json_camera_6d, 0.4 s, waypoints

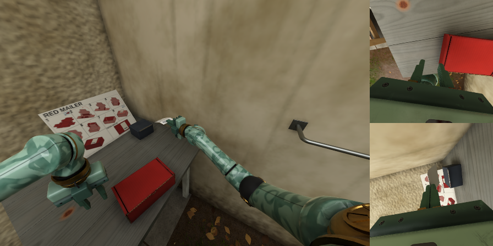R -91 -6 700, -69 -31 65, 7 87 49, 0. L -273 235 377, 0 84 55, 78 -35 52, 34. Base. Head -26 34. Camera 557, 0 -83 -55
{"right": {"position": [-0.091, -0.006, 0.700], "rotation": [0.717, -0.385, 0.581, 0.070, 0.869, 0.490], "gripper": 0.000}, "left": {"position": [-0.273, 0.235, 0.377], "rotation": [-0.625, -0.425, 0.654, 0.781, -0.345, 0.521], "gripper": 0.034}, "base": [0.000, 0.000, 0.000], "head": [-0.448, 0.588]}

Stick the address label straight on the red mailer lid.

{"right": {"position": [-0.093, -0.005, 0.703], "rotation": [0.717, -0.385, 0.581, 0.071, 0.870, 0.488], "gripper": 0.000}, "left": {"position": [-0.274, 0.235, 0.380], "rotation": [-0.625, -0.423, 0.656, 0.780, -0.345, 0.521], "gripper": 0.034}, "base": [-0.011, 0.005, -0.031], "head": [-0.448, 0.588]}
